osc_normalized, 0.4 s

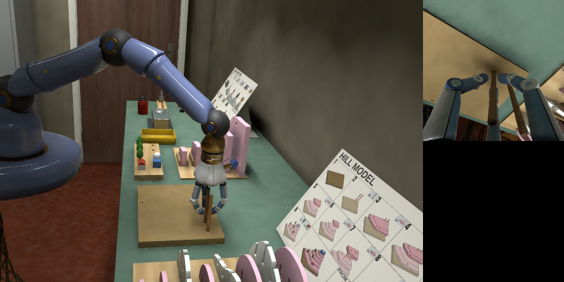R 601 -205 69, 0 2 -100, 2 -100 -2, 21, tips 0 -19 146, 16 9 146, -16 9 146. Base. Camera 412 -1070 617, 19 91 -36, 98 -17 9

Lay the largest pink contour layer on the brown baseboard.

[0.000, 0.001, 0.142, 0.000, 0.000, 0.000, 0.64, 0.000, 0.000, 0.000, 0.000, 0.000, 0.000, 0.000, 0.000, 0.000, 0.000, 0.000, 0.000]
